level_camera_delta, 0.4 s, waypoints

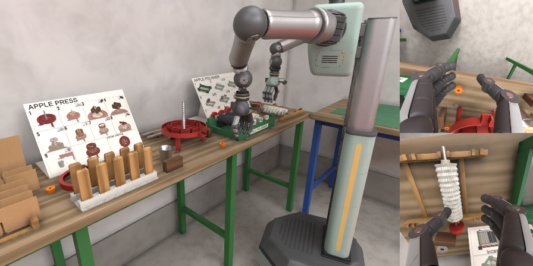R 460 382 1685, -4 100 -4, -72 -6 -69, 57, tips 0 -39 145, 23 36 146, 0 36 146, -23 36 146. L 175 396 1092, 0 100 -1, -63 0 -78, 40, tips 0 30 145, 23 -28 146, 0 -28 147, -23 -28 146. Base. Camera 499, 0 34 94, 100 1 0

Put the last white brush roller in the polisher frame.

R526518528504501496501t500501500i500500500m500500500r500500500 L500500500500500499501t500501500i500501501m500500500r500500500 B500500500
